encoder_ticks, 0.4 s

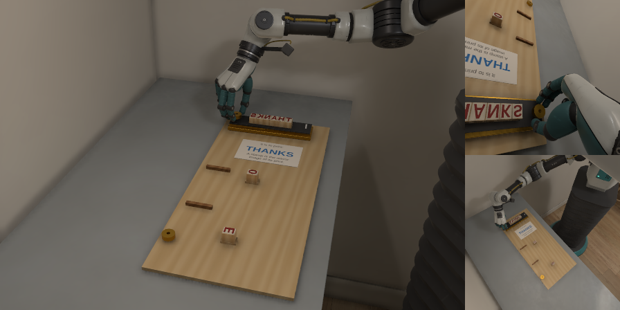R joints 15 52 70 79 -68 -53, 447 -534 47, 0 1 -100, 85 53 0, 28, tips 15 25 124, 23 68 125, 7 68 125, -10 40 66, -21 39 59. Torso joints 398. Base. Camera 774 592 654, -23 -82 -53, -96 26 1
2222,2643,2847,2944,1275,1448,28,15,25,124,23,68,125,7,68,125,-10,40,66,-21,39,59,398,0,0,2048

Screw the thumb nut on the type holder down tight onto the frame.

2177,2654,2899,2915,1331,1552,18,15,31,124,23,63,125,7,63,125,-10,40,66,-21,39,59,398,0,0,2048
